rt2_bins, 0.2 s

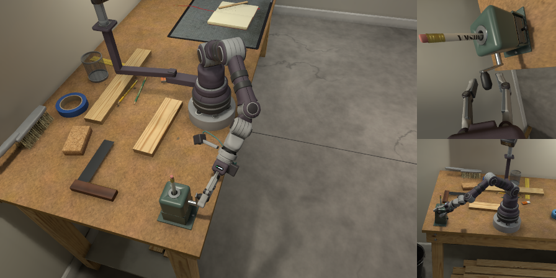R 401 96 1027, 68 -27 -68, -71 0 -71, 37. Camera 714 209 1646, -61 -19 -77, -28 96 -2

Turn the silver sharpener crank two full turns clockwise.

0 117 133 140 128 128 128 118
